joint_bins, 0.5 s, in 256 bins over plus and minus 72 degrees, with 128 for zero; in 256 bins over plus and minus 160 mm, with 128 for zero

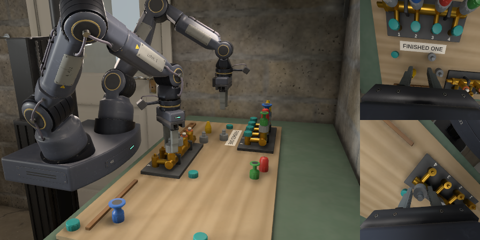R joints 3 41 41 113 -51 59 -155, 375 -46 98, 0 0 -100, -71 70 0, 39. L joints 4 23 -11 95 -18 58 -5, 461 343 145, 0 0 -100, 1 -100 0, 37. Torso joints 512. Base. Camera 715 -909 447, -32 91 -27, 94 33 -3

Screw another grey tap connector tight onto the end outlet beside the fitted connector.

126 127 125 128 130 126 142 1 128 128 128 128 128 128 128 86 128 128 128 128
